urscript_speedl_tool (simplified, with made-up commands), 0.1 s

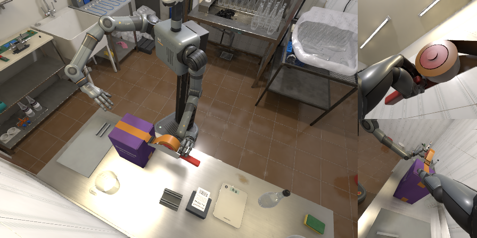R -439 855 699, 8 100 -5, 81 -10 -58, 27, tips 58 103 74, 33 140 100, 6 153 102, -22 144 97. L 47 883 380, -41 -11 -90, -23 97 -1, 16, tips 16 -24 124, 24 -56 124, 6 -57 124, -14 -58 120. Base. Camera 1195, 4 83 56, 100 -4 0

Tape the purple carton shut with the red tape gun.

right: speedl(in_tool([0.000, 0.000, 0.000, 0.00, 0.00, 0.00]), a=5)
right: rq_move(184)
right: set_thumb([0.000, 0.000, 0.000])
right: set_index([0.000, 0.000, 0.000])
right: set_middle([0.000, 0.000, 0.000])
right: set_ring([0.000, 0.000, 0.000])
left: speedl(in_tool([-0.002, 0.001, -0.003, -0.04, -0.01, -0.05]), a=5)
left: rq_move(254)
left: set_thumb([0.000, 0.000, 0.000])
left: set_index([0.000, 0.000, 0.000])
left: set_middle([0.000, 0.000, 0.000])
left: set_ring([0.000, 0.000, 0.000])
set_base([0.000, 0.000, 0.00])
